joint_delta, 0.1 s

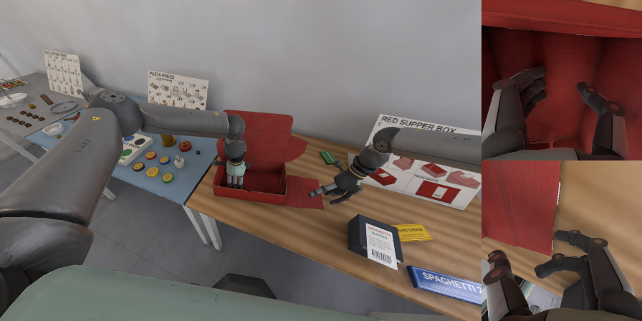R joints 104 48 -130 90 -57 25 -152, 513 -310 23, -15 24 -96, 22 -94 -27, 59, tips 0 -98 130, 23 -1 140, 0 -22 97, -23 0 140. L joints 93 21 -110 93 -68 -7 -19, 559 87 25, 16 0 -99, 99 -2 16, 50, tips 0 34 145, 23 -33 146, 0 -33 146, -23 -33 146. Torso joints 683. Base. Camera 128 10 628, 66 9 -74, 14 -99 0

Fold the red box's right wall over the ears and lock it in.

R495496500494502500500499t500500500i500500500m500500500r500500500 L484499488505520468505504t500500500i500489502m500496503r500487501 T499
